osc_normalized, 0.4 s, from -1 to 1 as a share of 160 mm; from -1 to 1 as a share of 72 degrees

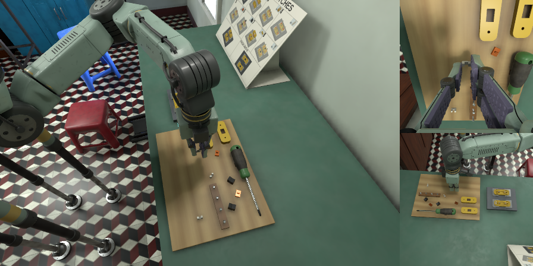R 669 -72 82, 0 0 -100, 99 13 0, 13. Camera 650 -358 552, 5 58 -81, 99 -11 -2

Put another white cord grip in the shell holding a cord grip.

[0.038, 0.726, 0.003, 0.000, 0.000, 0.000, 0.85]
